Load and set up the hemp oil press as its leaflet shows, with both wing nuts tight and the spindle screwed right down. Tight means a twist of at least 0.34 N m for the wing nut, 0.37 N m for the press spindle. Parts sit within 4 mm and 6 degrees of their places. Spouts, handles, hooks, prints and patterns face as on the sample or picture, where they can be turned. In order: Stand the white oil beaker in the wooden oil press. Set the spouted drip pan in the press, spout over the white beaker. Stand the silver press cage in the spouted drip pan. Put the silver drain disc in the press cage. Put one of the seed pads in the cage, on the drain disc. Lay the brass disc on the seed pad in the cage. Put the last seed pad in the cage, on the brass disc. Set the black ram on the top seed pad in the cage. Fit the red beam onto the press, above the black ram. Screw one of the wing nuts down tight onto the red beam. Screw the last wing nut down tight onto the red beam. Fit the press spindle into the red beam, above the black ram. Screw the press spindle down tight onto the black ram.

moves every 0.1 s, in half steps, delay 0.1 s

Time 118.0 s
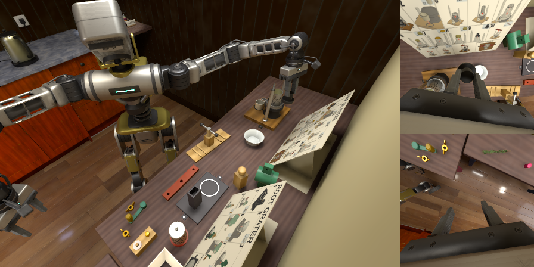C546 R371653308500600500490500400063e326603364 L596636437510598483413500450029e535607487

L520472622500508500500e476464522
L518474621501508498500e486470512
L518478617501510498500
L516498602500510500500
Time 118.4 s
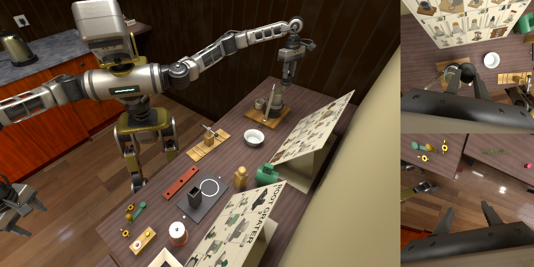C546 R371653308500600500490500400063e326602364 L601629467509598481410500457029e530600492

L513524580502508501500
L508558553503508499500
L503580530501508498500
L500582513500506500500
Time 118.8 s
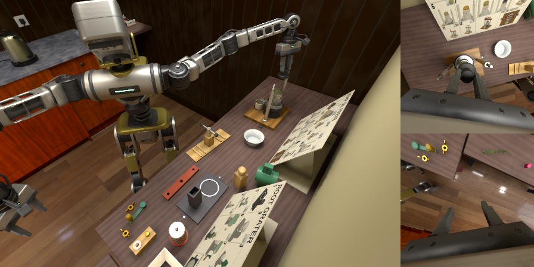C546 R371653308500600500490500400063e326602364 L604633485508598481408500462029e531601492

L497572501500504500500
L499548497
L498524499
L498508499
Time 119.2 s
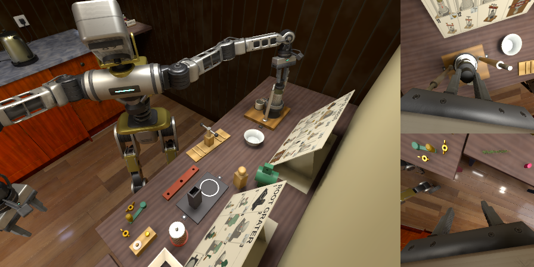C546 R371653308500600500490500400063e326602364 L604651487507598481406500466029e529609495

hold
hold
hold
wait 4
L497504501
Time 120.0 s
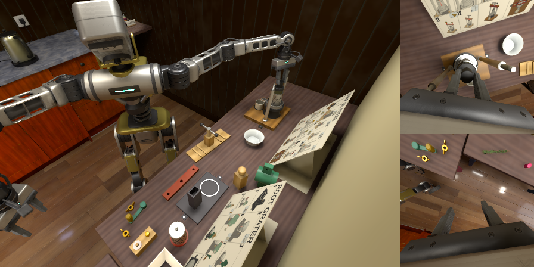C546 R371653308500600500490500400063e326602364 L604653487507598481406500466029e529610495

L497512503
L497516503
L497514501
L498514499
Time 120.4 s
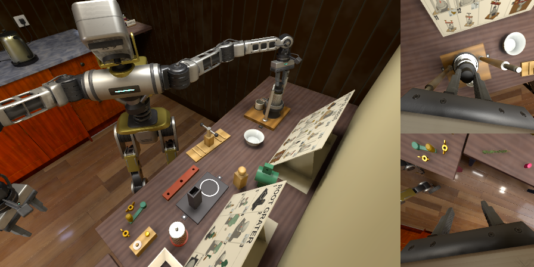C546 R371653308500600500490500400063e326602364 L604656487507598481406500466029e528611496

L500516500
Re500502500 L499520502e503518499
L499524502
L498524499
